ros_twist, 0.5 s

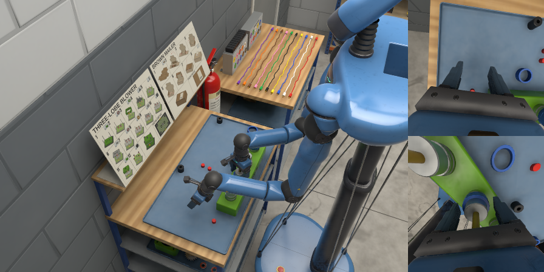R 387 95 110, 0 0 -100, 88 -47 0, 76. L 513 329 127, 42 -4 -91, -8 -100 0, 58. Base. Camera 41 1214 1557, 30 -63 -71, -91 -41 -2

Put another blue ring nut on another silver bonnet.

right_twist: {linear: {x: 0.020, y: -0.036, z: 0.120}, angular: {x: -0.19, y: -0.16, z: 1.17}}
right_gripper: {position: 0.076}
left_twist: {linear: {x: 0.000, y: 0.000, z: 0.000}, angular: {x: 0.00, y: 0.00, z: 0.00}}
left_gripper: {position: 0.058}
cmd_vel: {linear: {x: 0.000, y: 0.000}, angular: {z: 0.000}}
